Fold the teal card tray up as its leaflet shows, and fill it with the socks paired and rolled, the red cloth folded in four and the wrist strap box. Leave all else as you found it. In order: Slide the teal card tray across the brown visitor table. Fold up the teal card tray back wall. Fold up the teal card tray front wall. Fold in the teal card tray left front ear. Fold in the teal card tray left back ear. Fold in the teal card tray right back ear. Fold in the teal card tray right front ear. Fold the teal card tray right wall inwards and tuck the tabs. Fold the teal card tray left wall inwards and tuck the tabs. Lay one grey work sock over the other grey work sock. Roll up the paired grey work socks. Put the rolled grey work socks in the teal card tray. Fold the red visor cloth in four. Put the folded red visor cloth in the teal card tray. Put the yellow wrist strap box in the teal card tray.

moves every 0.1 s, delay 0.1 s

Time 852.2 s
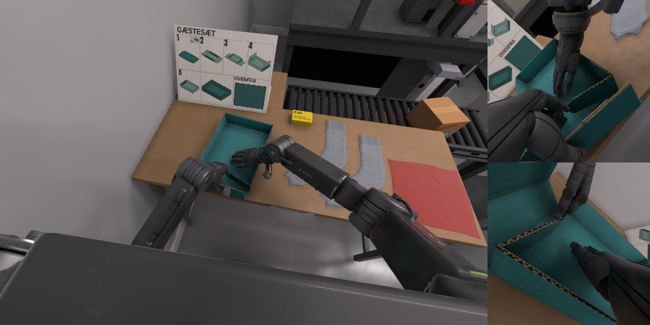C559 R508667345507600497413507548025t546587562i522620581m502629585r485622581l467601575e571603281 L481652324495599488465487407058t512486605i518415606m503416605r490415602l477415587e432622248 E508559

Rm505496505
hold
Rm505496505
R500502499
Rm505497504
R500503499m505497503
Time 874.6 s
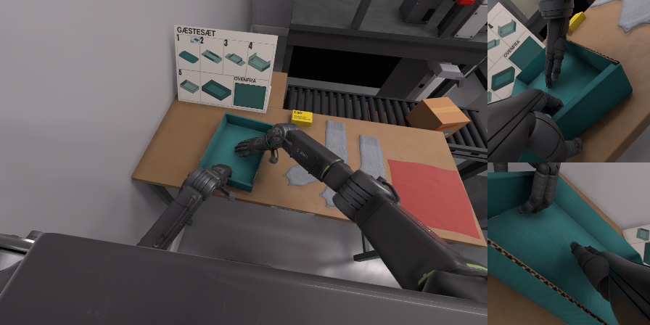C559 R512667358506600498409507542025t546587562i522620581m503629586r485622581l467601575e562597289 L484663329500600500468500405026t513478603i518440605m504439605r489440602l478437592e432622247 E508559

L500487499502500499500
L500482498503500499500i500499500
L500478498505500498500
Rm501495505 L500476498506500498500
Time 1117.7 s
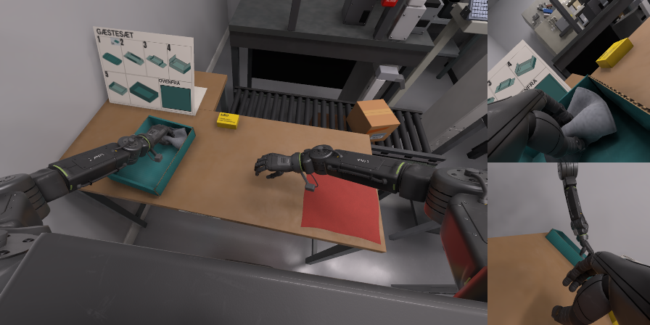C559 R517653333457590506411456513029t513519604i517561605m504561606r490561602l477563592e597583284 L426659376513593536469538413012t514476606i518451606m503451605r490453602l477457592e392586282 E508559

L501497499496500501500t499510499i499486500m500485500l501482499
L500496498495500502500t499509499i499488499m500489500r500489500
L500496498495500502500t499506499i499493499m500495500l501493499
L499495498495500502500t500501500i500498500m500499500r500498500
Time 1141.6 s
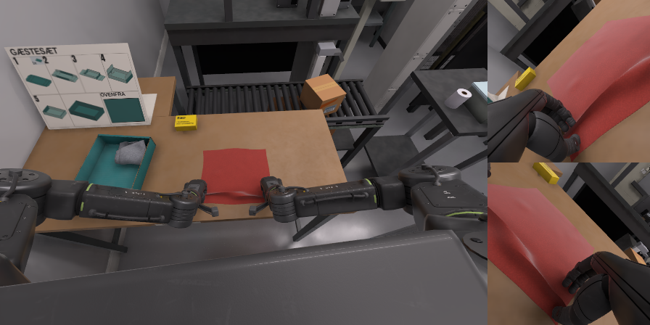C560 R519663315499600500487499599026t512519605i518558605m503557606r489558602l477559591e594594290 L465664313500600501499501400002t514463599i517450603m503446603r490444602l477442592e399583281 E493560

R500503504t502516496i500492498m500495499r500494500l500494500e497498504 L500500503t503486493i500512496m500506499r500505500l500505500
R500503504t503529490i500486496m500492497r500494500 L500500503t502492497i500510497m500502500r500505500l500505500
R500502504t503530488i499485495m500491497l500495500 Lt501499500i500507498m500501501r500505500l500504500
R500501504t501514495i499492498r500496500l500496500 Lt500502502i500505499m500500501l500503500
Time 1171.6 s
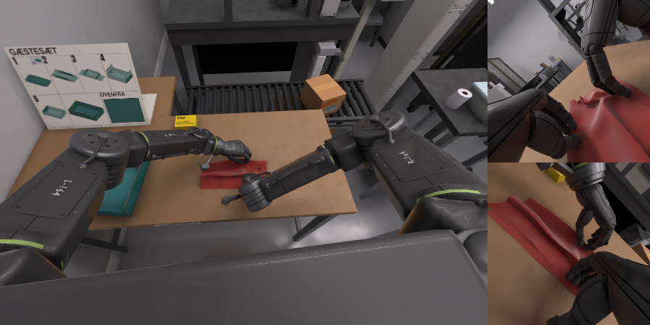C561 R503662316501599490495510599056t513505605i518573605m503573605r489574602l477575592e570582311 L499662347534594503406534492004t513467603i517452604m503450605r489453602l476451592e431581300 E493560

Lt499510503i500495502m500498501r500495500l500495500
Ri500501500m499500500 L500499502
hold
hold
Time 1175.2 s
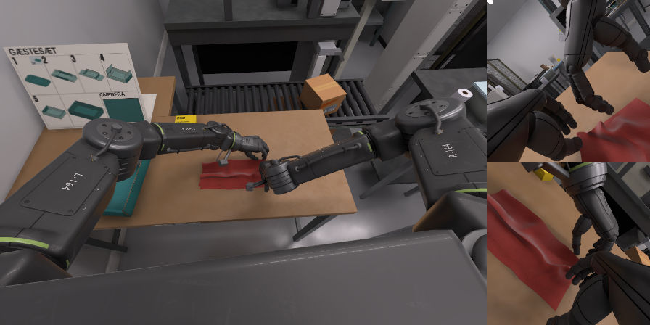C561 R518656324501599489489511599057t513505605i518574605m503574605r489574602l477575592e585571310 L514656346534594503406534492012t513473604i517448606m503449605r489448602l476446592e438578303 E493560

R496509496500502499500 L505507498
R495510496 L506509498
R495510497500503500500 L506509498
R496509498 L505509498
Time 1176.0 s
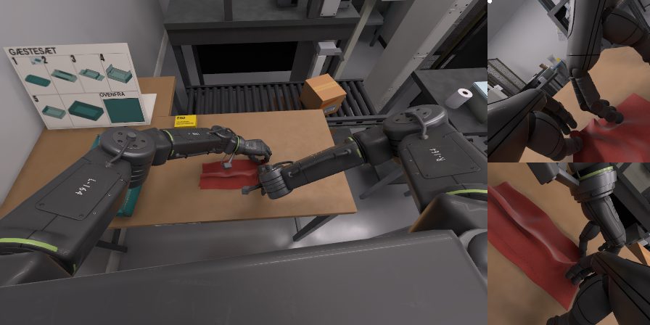C561 R516661322501599489492511599057t513505605i518574605m503574605r489574602l477575592e582576310 L517661346534594503406534492012t513473604i517448606m503449605r489448602l476446592e443582301 E493560

R500503499 L500503498
R500502499
Lt499501501
hold
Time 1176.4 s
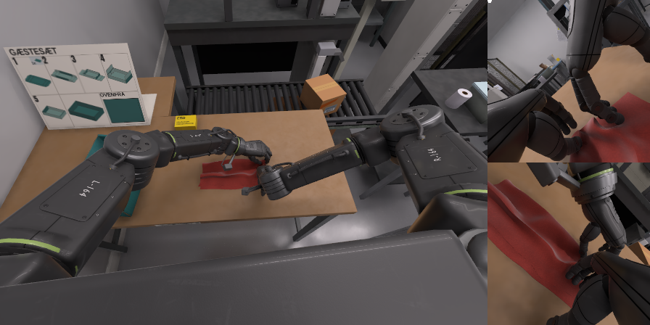C561 R516662323501599489492511599057t513505605i518574605m503574605r489574602l477575592e581576310 L518662346534594503406534492011t513472604i517448606m503449605r489448602l476446592e444583301 E493560

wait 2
Rm501499501 Lt500503501
hold
R500501498 Lt500504501
R500501496
R500501494
R501501493 Lt500504501
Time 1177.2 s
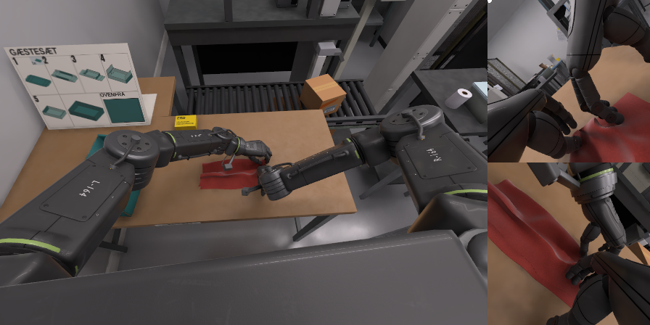C560 R516662323501599490492510599057t513505605i518574605m504574605r489574602l477575592e581576310 L518662346534594503406534492010t513471605i517448606m503449605r489448602l476446592e444583301 E493560

R502501492m500499500 Lt500505501
R502501492
R502501491
R502501491m499498500
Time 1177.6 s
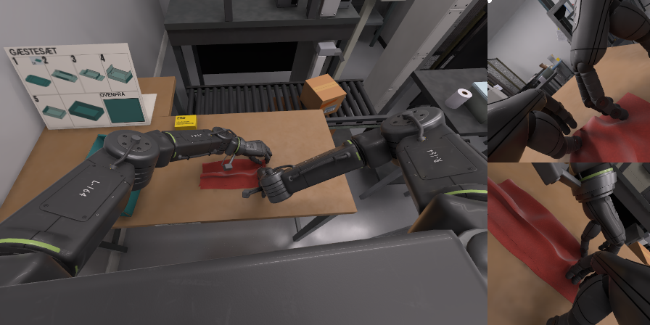C560 R516662321501599490492510599057t513505605i518574605m504574605r489574602l477575592e582577310 L518662346534594503406534492010t513472605i517448606m503449605r489448602l476446592e444583301 E493560

R502501491 Lt499506500
R502501492
R501501492
R501501492
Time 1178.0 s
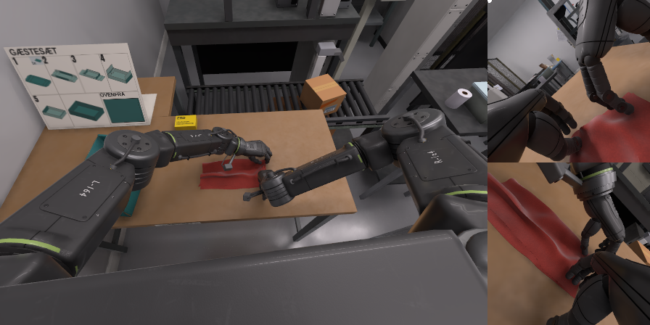C560 R517662319501599490492511599057t513505605i518574605m503574605r489574602l477575592e583577309 L518662346534594503406534492011t513472604i517448606m503449605r489448602l476446592e444583301 E493560

R501501492
R501501493 Lt499505502
hold
hold
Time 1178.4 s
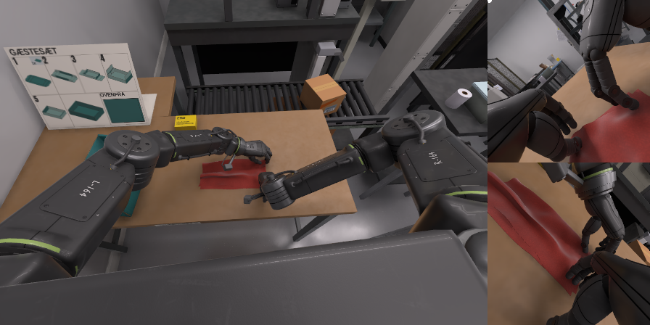C560 R517662317501599490492510599057t513505605i518574605m503574605r489574602l477575592e583578308 L518662346534594503406534492012t513473604i517448606m503449605r489448602l476446592e444583301 E493560

Lt499506501
Ri499499501
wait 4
Ri500498500 L499501500t499506502
L499501501
Rm501499501 L499501502
L500501503t499507501
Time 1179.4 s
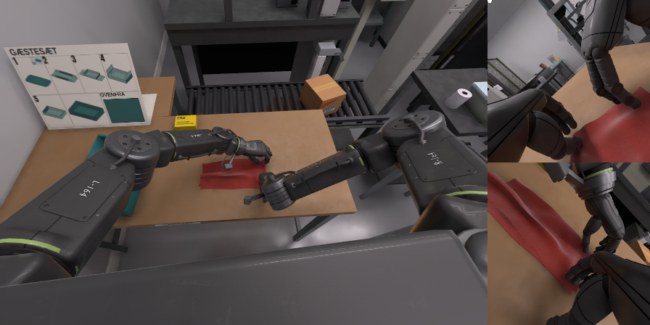C560 R517662317501599490492510599056t513505605i518574606m503573605r489574602l477575592e583578308 L518662346534594503406534492011t513472605i517448606m503449605r489448602l476446592e445583301 E493560

L500501504t498507501
Rm500499500 L500501505t497507501
R500501499 L499501506t496507501
L499501506t495507501
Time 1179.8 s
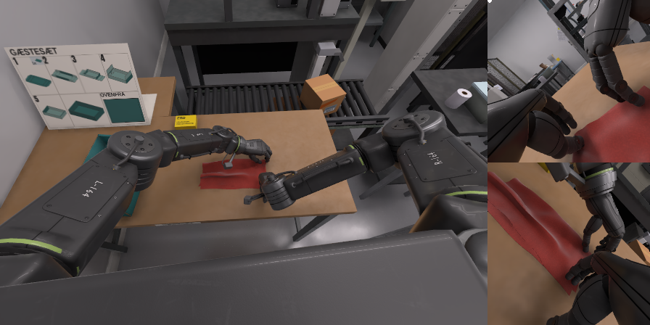C560 R517662317501599490492510599056t513505605i518573606m504573606r489574602l477575592e583578309 L518662348534594503406534492012t515473605i517448606m503449605r489448602l476446592e446584301 E493560

Ri500499499 L499501505t494506500e507507497
L499501505e507508496
L499501504t493506500e507508496
Ri500501500 L499501503t493506501e507507496
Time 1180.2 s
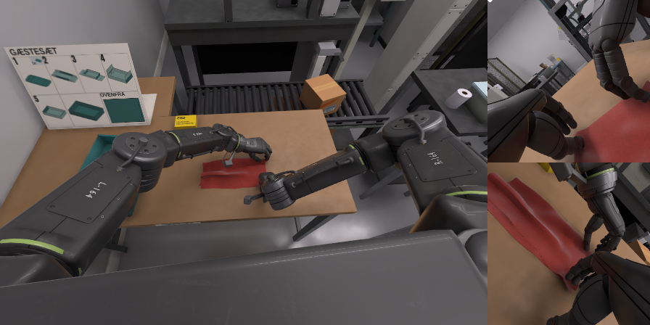C560 R517662317501599490492510599056t513505605i517572605m503574605r489574602l477575592e583578309 L518662349534594502406534492013t515474605i517448606m503449605r489448602l476446592e448585300 E493560

Rm500498500 L499501502t493505501e505505497
Lt492505501
hold
Rm500497500
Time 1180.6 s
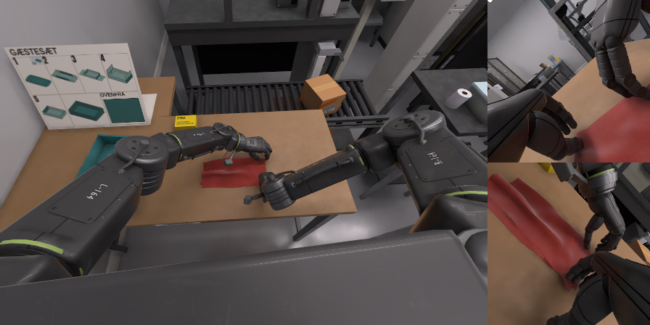C560 R517662317501599490492510599057t513505605i517573605m503575605r489574602l477575592e583578309 L518662350534594502406534492013t514474605i517448606m503449605r489448602l476446592e449586300 E493560

Rm500496500 Lt493505500
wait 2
R500501500
R501501501
R501501502m500497500 Lt496505501
R502501502m500497500
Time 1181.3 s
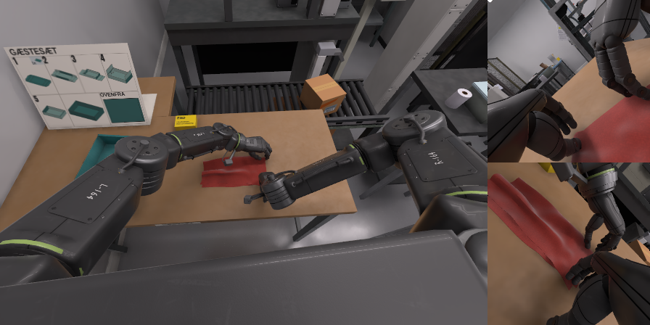C560 R517662317501599489492511599056t513505605i517573605m503574605r489574602l477575592e583578309 L518662350534594503406534492012t511473604i517448606m503449605r489448602l476446592e449586300 E493560

R502500503
R502500503 Lt497505501
hold
Ri500501501 Lt498505501
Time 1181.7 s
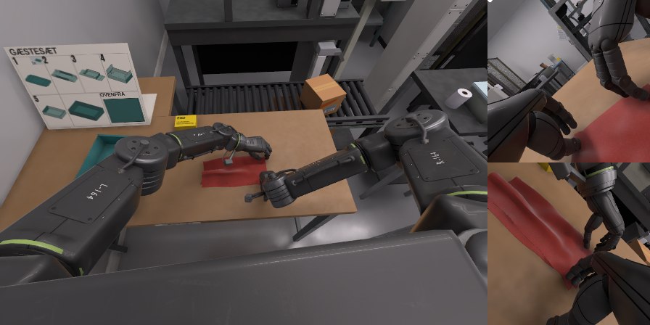C560 R518662318501599489492511599055t513505605i517573605m504572605r489574602l477575592e584577308 L518662350534594503406534492012t511473604i517448606m503449605r489448602l476446592e449586299 E493560

hold
Rm500500501 Lt499505501
Ri500502500m500501500
Rm500502500 Lt500505500
Rm500502500
R499499500m500502500e498497503 L499499499t501506501
R499497500 L499497499
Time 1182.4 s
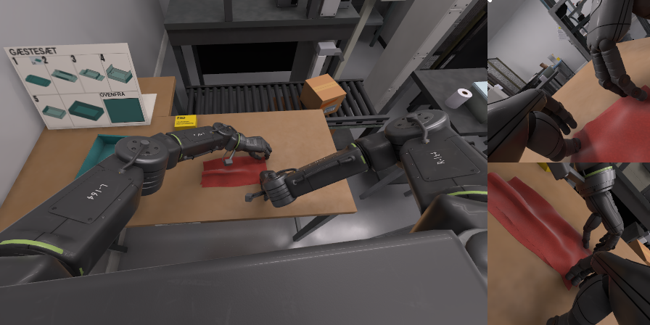C560 R518662318501599489492511599056t513505605i517573606m504572605r489574602l477575592e584577308 L518662350534594503406534492012t511473604i517448606m503449605r489448602l476446592e449586299 E493560

R498493499 L497493499t501505501
R495490499500499500500 L494489499t501504501e487495502
R485487499500496500500i500499500 L483485498t501502500e474491503
R473485499500493500500 L470483497t501498500
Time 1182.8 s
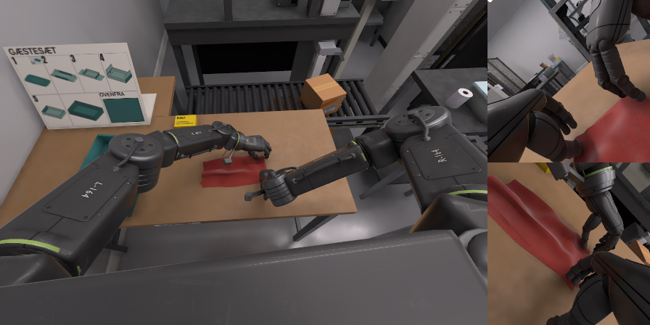C561 R517660318501599489492511599057t513505605i517574606m503574605r489574602l477575592e584576309 L517660350534594503406534492017t512478605i517448606m503449605r489448602l476446592e447585300 E493560

R461485500500489500500 L458484495t501496499
R454486500500487500500e467496515 L451485494t500496500
R452488500500486500500e463496515 L448487494
R451489501500486500500e462495514 L449489493t500498500
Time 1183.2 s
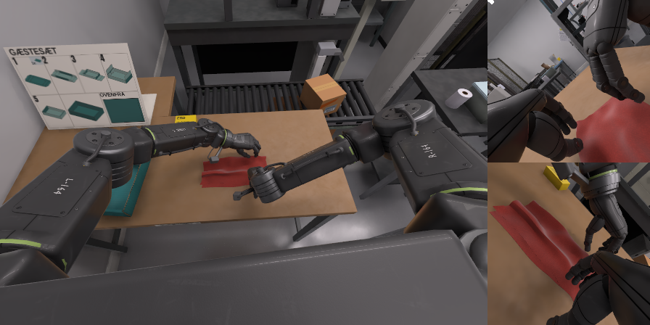C561 R506656318502599489481511598056t513505605i517574606m503574605r489574602l477575592e578575312 L505656349534594503406534492013t513474605i517448606m503449605r489448602l476446592e434581300 E493560

R453492502501487500500e463497511 L451492493
R456496502501489500500e464500508 L454496492
R459500502500491500500e466501506 L457500492
R462504503500492501500 L459503492
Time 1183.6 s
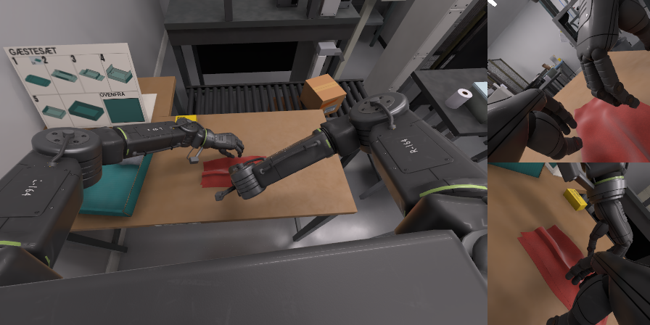C561 R494654319504599490470511595056t513505605i517574606m503574605r489574602l477575592e566574316 L492654348534594503406534492012t513473605i517448606m503449605r489448602l476446592e421578298 E493560

R463506504500493501500 L461505492
R464508504500493501500 L462506493
R465508504500494500500 L463507493
R467508503500494500500 L464507493
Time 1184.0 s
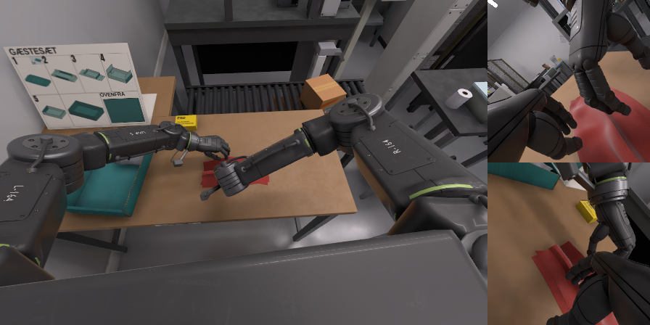C561 R481656321505599490461511591056t513505605i517574606m503574605r489574602l477575592e557576316 L479655346535594503407535492012t513473605i517448606m503449605r489448602l476446592e413577295 E493560

R472506503501495500500e473502499 L468506493
R478505502501496501500e479502499 L475504494
R486503501501497501500
L493501498
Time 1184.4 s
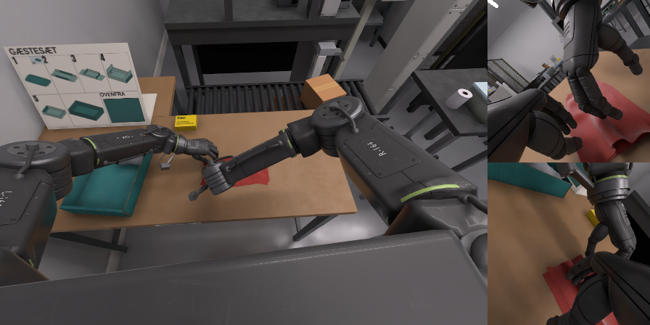C561 R474658321505599490457511590056t513505605i517574606m503574605r489574602l477575592e549577316 L470657344535594503407535492012t513473605i517448606m503449605r489448602l476446592e409578291 E493560

hold
hold
hold
hold
hold
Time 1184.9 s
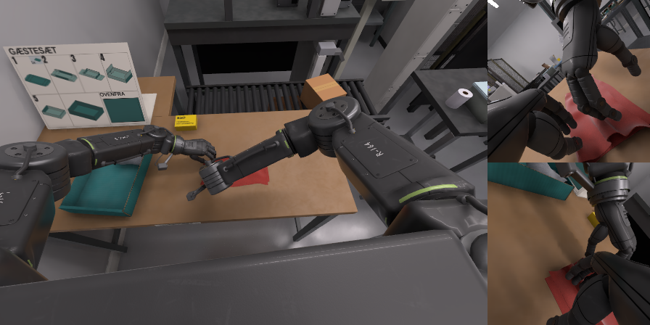C561 R472658322505599491455511589056t513505605i517574606m503574605r489574602l477575592e547577316 L468657344534594503407535492012t513473605i517448606m503449605r489448602l476446592e408578291 E493560

hold
R502500500 L502499499
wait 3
R501499499
hold
hold
R501500498 L501500498
R502502497 L501502497
R502504495 L502504495
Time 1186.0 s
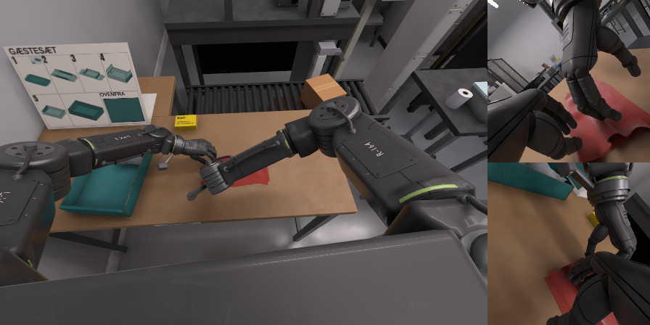C561 R472658322505599491455511589056t513505605i517574606m503574605r489574602l477575592e547577316 L468657344534594503407535492012t513473605i517448606m503449605r489448602l476446592e408578291 E493560

R503505494 L502506493
R502506495 L502508493
R502506496e503510495 L502508493
R501506497e504512494 L502507495
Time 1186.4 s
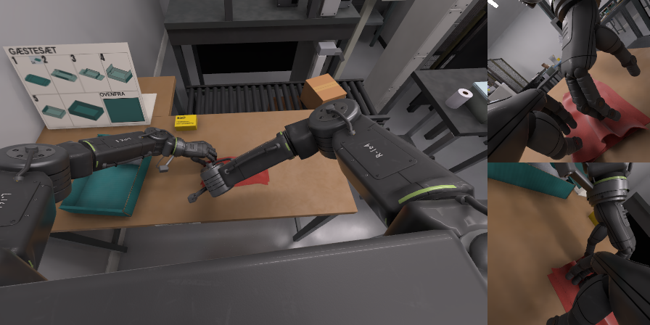C561 R472660321505599491455511589056t513505605i517574606m503574605r489574602l477575592e547578315 L469659342534594503407535492012t513473605i517448606m503449605r489448602l476446592e408579290 E493560

R501505498e505513494 L502506497
R502504499e503510495 L501505498
R501503499 L501504498
hold
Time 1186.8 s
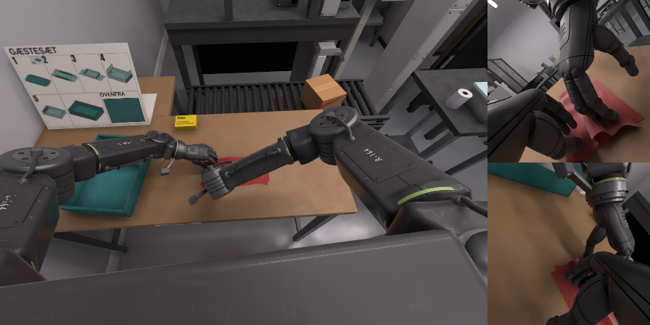C561 R472662320505599490455511589056t513505605i517574606m503574605r489574602l477575592e548582314 L469661341535594503407535492012t513473605i517448606m503449605r489448602l476446592e409581290 E493560

hold
Lt500501500
hold
R501501499i500500499 Lt500502500
hold
Lt500503501
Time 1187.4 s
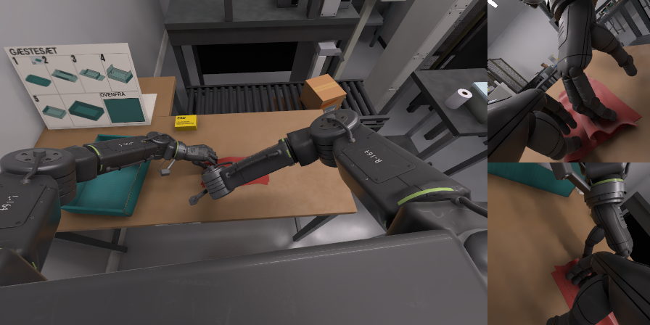C560 R472662320505599491455510589056t513505605i517573605m503574605r489574602l477575592e549583314 L469662341534594503406534492011t512472604i517448606m503449605r489448602l476446592e409581290 E493560

R501501498
R501501497
R502501496i500500501
R502501495 Lt501503501
R503501494
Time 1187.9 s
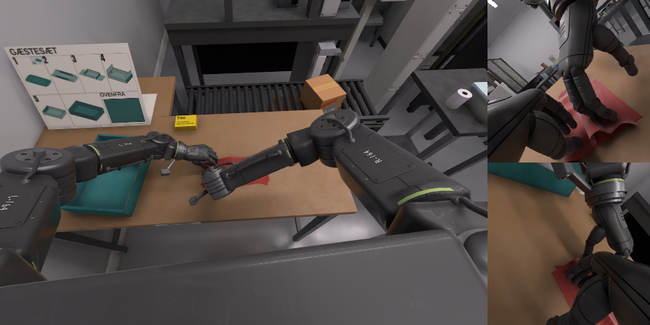C560 R472662320505600491455510589057t513505605i517574605m503574605r489574602l477575592e549583313 L469662341534594503406535492011t512472604i517448606m503449605r489448602l476446592e409581290 E493560

R502501494 Lt501504501
R503501493m500499501
R502501493
R502501494i500498500m499498501
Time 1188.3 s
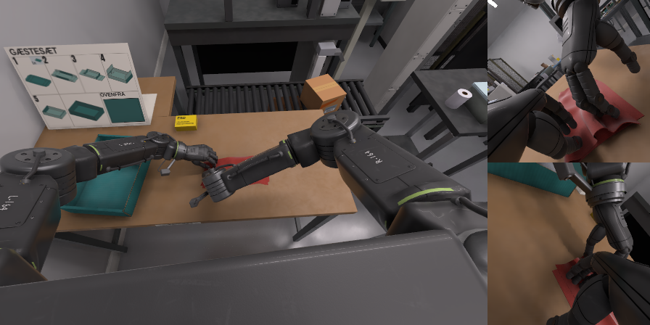C560 R473662319504600491456510589058t513505605i517575605m503575605r489574602l477575592e549583313 L469662341534594503406535492011t513472604i517448606m503449605r489448602l476446592e409581290 E493560

R502501495i500498500 Lt499504501
Rm500496500 Lt499505501
hold
Ri500501500
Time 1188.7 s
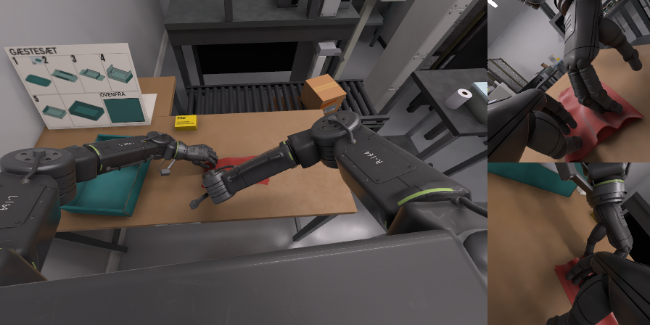C560 R473662318505600491455510589057t513505605i517573606m503575605r489574602l477575592e549583313 L469662341534594503406535492011t513472605i517448606m503449605r489448602l476446592e409581290 E493560

hold
Rm500497500 Lt499505500
hold
Rm501497500
Lt498505501
L500500500
Rm500499501 L500500502
Ri501500500 L500500504
L500500505
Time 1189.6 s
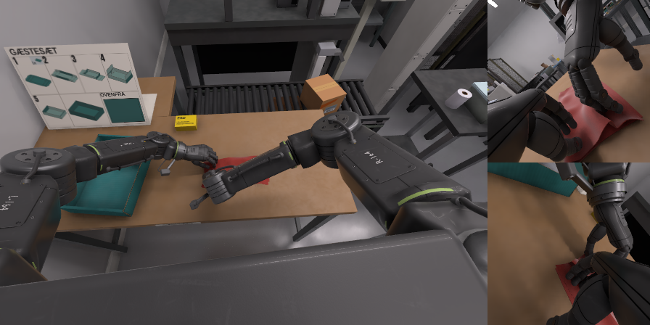C560 R473662318505599491455510589056t513505605i517574605m504572605r489574602l477575592e549583313 L469662342534594503406535492012t513473604i517448606m503449605r489448602l476446592e409581290 E493560

Rm500500499 L500500506
Rm500501500 L500500507t498504501
Rm500501500 L500500507
Ri500500499 L500500507
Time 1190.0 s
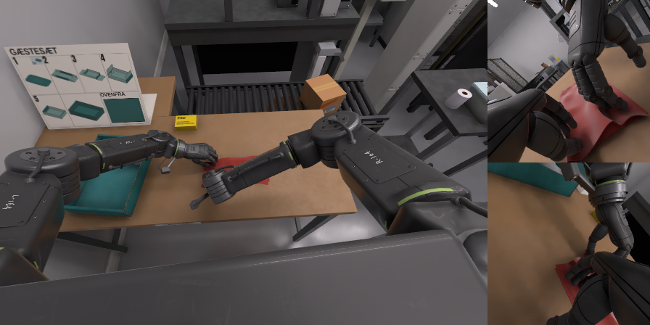C560 R473662318505599491456510589056t513505605i518574605m504572605r489574602l477575592e550583313 L469662343534594502406535492013t513474604i517448606m503449605r489448602l476446592e411582291 E493560

Rm500501500 L500501507t498503501
L500501507
Ri499500500 L500501506
L500500505t497503501
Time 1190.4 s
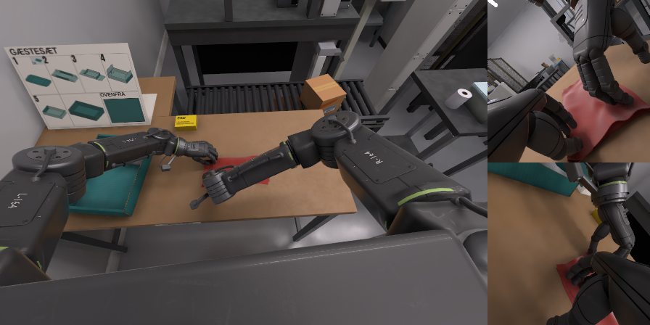C560 R473662318505599491456510589056t513505605i518574605m504573605r489574602l477575592e550583313 L469662346534594502406535492012t513473605i517448606m503449605r489448602l476446592e413582292 E493560

Ri500500501
Rm500501501 Lt497504501
hold
hold
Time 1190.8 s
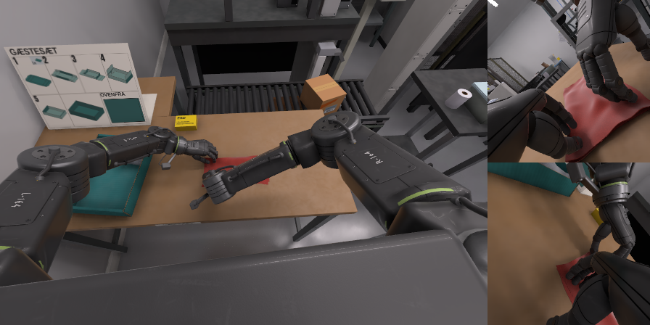C560 R473662318505599491456510589056t513505605i518574605m504574605r489574602l477575592e549583313 L469662347534594502406534492012t513473605i517448606m503449605r489448602l476446592e414582293 E493560

Lt497504500
R500500499 Lt497509500i500496500m500495500r500495500l500495500
R500498499m499501500 L500499500t497516499i500490500m500489500r500491500l500491500
R501494499 L500497500t497524499i500485500m500485500r500488500l500488500
R501490499500499500500 L500495500t498531498i500482500m500484500r500486500l499483500
R504486500500495500500 L500494500t499530497m500487500r500488500l501488500
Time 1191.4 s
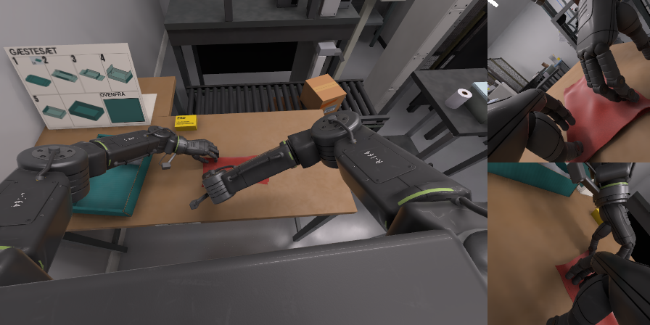C560 R473662317505599491456510589057t513505605i518574605m503574605r489574602l477575592e549583313 L469662347534594503406535492023t512478604i517442606m503442605r489442602l476440592e414582293 E493560

R508486502501489501500m501499500 L500494499t501525497r500490500
R512488503501483501500e519481509 L502494500500500501500t501517497l501497499
R515491504501479502500e521480509 L505492500500501502500t502509498
R516492504501477501500 L510491502500501504500t502501499
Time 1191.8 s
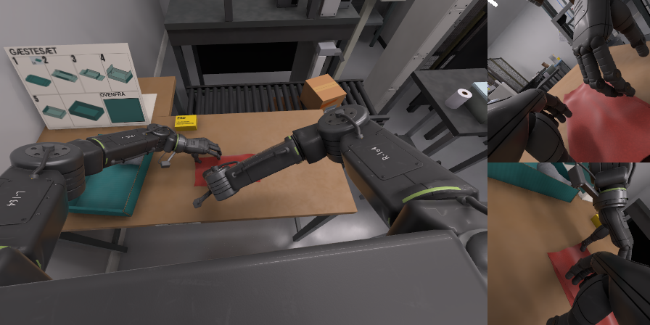C560 R475658318505600492448509585057t513505605i518574605m503574605r489574602l477575592e553580315 L469660347534594503406534492069t511508602i517427606m503427605r489427602l477426592e412580293 E493560

R517493503501477502500 L515491502500501506500t501490502
R517493503502477502500 L519492503500501508500t501485503
R517493504502478502500 L521493504500501509500t500487503
R517494504502477502500 L523494504500502509500t500492502
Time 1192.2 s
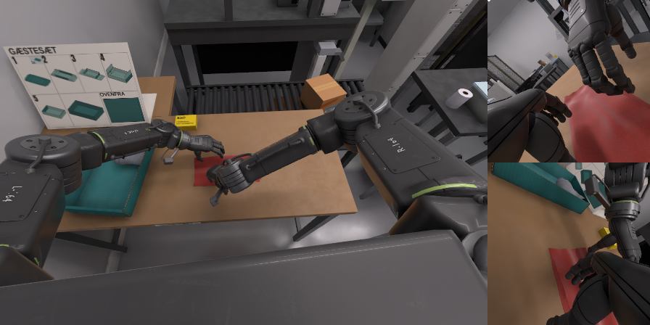C561 R480655319505600495429507570056t513505605i518574605m504574605r489574602l477575592e560574317 L472657348529596502405529493064t512503603i517427606m503426605r489426602l477425592e413577295 E493560

R516495505501477502500 L522495504499502509500
R516497505501477502500e511476505 L522495503499502509500
R514498506501477502500 L521496503499501509500
R513500506501477502500 L520498502500501508500
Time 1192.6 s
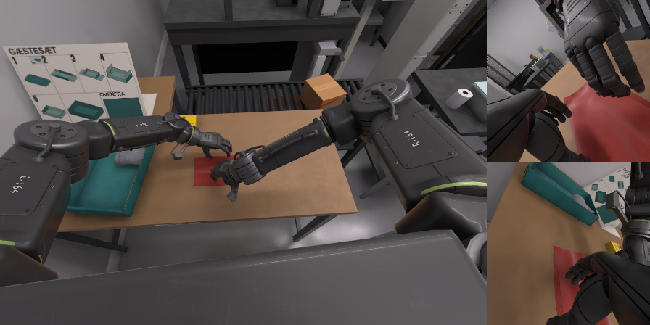C561 R484654321504600498414505551056t513505605i518574605m504574605r489574602l477575592e565568318 L478656349520598501402520495057t512496605i517427606m503426605r489426602l477425592e418573299 E493560

R512503506501477502500 L519500501500501508500
R511505507500477502500 L518501501500501507500
R510506508500478502500 L517502500500500507500
R509506508500478502500 L517503500500500507500
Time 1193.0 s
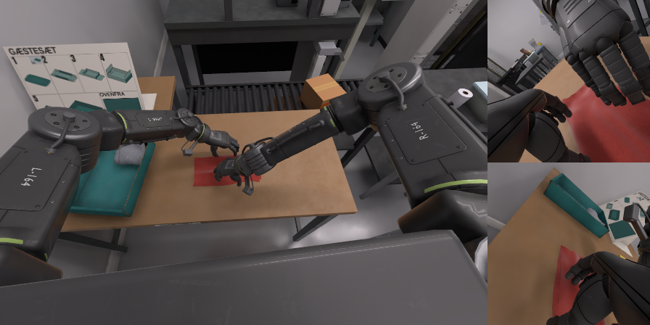C561 R488655323502600499404502529056t513505605i518574605m504574605r489574602l477575592e566561319 L484656350512599500401512496056t512496605i517427606m503426605r489426602l477425592e424570302 E493560

R509507509501478502500 L516504499500500507500
R508506508501479502500 L514504499500500506500e518501504
R508505507501483501500 L512503499500500505500e515502502
R505503504500488501500 L509502499e510504500
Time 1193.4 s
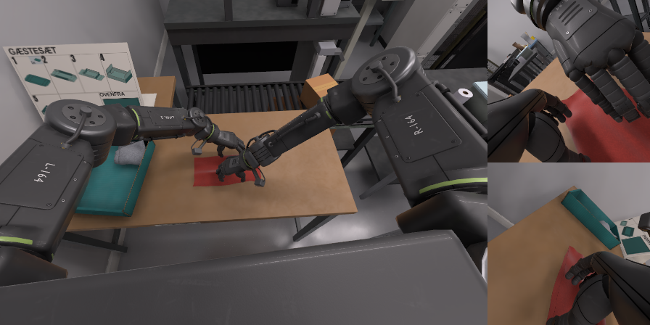C561 R490657326500600500400500507056t513505605i518574605m504574605r489574602l477575592e561556321 L488657350505600500400505496056t512496605i517427606m503426605r489426602l477425592e430568304 E493560

R503501502500493500500 Le507503500
hold
hold
hold
